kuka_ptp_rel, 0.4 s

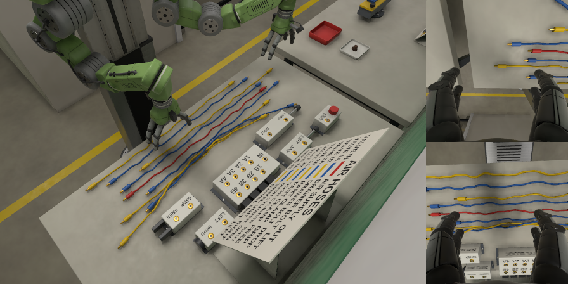R joints -15 -49 90 77 106 164 30, 369 -121 138, 0 0 -100, 0 100 0, 126, tips 18 -74 147, 18 74 147, -18 74 147, -18 -74 147. L joints 48 -19 78 58 106 163 148, 347 492 137, 0 0 -100, 0 -100 0, 126, tips 18 74 147, 18 -74 147, -18 -74 147, -18 74 147. Torso joints 755. Base. Camera 903 -415 939, -41 38 -83, 69 72 -1

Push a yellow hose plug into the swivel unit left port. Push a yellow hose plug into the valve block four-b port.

R: PTP_REL {A1 0.81, A2 -1.12, A3 0.29, A4 -0.71, A5 -1.22, A6 -3.40, A7 -3.65}
R: GRIP(103.3)
R: SET_thumb({thumb_x 0.0, thumb_y 15.0, thumb_z -0.7})
R: SET_index({index_x 0.0, index_y -16.1, index_z -0.6})
R: SET_middle({middle_x 0.0, middle_y -16.1, middle_z -0.6})
R: SET_ring({ring_x 0.0, ring_y 16.1, ring_z -0.6})
L: PTP_REL {A1 -6.61, A2 -0.04, A3 2.13, A4 -5.57, A5 0.19, A6 -4.17, A7 -6.24}
L: GRIP(103.1)
L: SET_thumb({thumb_x 0.0, thumb_y -14.6, thumb_z 0.3})
L: SET_index({index_x 0.0, index_y 16.8, index_z 0.5})
L: SET_middle({middle_x 0.0, middle_y 16.8, middle_z 0.5})
L: SET_ring({ring_x 0.0, ring_y -16.8, ring_z 0.5})
SET_torso({t1 3.2})
